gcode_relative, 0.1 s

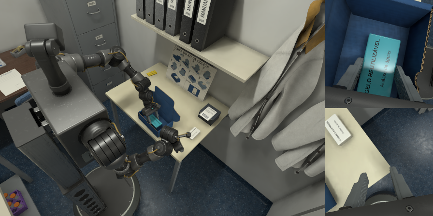R 455 -298 135, 39 -14 -91, -34 -94 0, 40. L 501 0 44, 1 -41 -91, -100 -2 -1, 57. Base. Camera -15 -596 1138, 45 45 -77, 75 -65 5

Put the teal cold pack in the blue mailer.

T2 G91 G1 X0.0 Y-0.6 Z-4.8 A0.0 B0.0 C0.0 S47.3
